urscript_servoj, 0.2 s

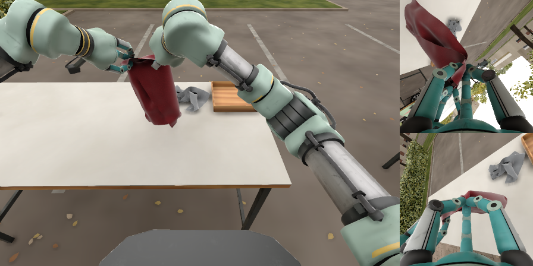R joints 80 1 -54 89 63 -101 -116, 657 114 1170, 77 37 -52, -38 -38 -84, 2, tips 0 -9 144, 7 4 144, -8 6 145. L joints 89 50 -68 106 -140 76 88, 656 218 1161, 79 -27 -55, 48 83 28, 0, tips 0 4 148, 9 -8 149, -6 -4 148. Torso joints 362. Base. Head 0 45. Camera 108 2 1399, 70 0 -71, 0 -100 0
servoj([1.3990, 0.0190, -0.9451, 1.5609, 1.1047, -1.7667, -2.0299]) # right
rq_move(252) # right
set_thumb([0.000, -0.009, 0.144]) # right
set_index([0.007, 0.004, 0.144]) # right
set_middle([-0.008, 0.006, 0.145]) # right
servoj([1.5610, 0.8759, -1.1923, 1.8448, -2.4457, 1.3312, 1.5402]) # left
rq_move(255) # left
set_thumb([0.000, 0.004, 0.148]) # left
set_index([0.009, -0.008, 0.149]) # left
set_middle([-0.006, -0.004, 0.148]) # left
set_torso([0.362])
set_base([0.000, 0.000, 0.0000])
set_head([0.0017, 0.7840])

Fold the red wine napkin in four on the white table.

servoj([1.4128, -0.0539, -0.9608, 1.4244, 1.0475, -1.6685, -2.0898]) # right
rq_move(255) # right
set_thumb([0.000, 0.000, 0.139]) # right
set_index([-0.005, -0.003, 0.136]) # right
set_middle([0.006, -0.003, 0.135]) # right
servoj([1.5513, 0.9090, -1.1951, 1.7542, -2.3436, 1.2502, 1.4560]) # left
rq_move(234) # left
set_thumb([0.000, -0.013, 0.138]) # left
set_index([-0.012, 0.007, 0.134]) # left
set_middle([0.013, 0.007, 0.134]) # left
set_torso([0.360])
set_base([0.000, 0.000, 0.0001])
set_head([0.0031, 0.7838])
